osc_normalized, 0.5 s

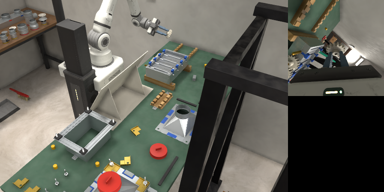R 446 -275 202, 10 -97 -22, 71 -8 69, 22. Base. Camera -1077 -1043 1051, 65 41 -64, 52 -85 -1

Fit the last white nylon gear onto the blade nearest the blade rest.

[-0.195, 0.288, -0.189, -0.150, -0.393, -0.376, 0.99, 0.000, 0.000, 0.000]
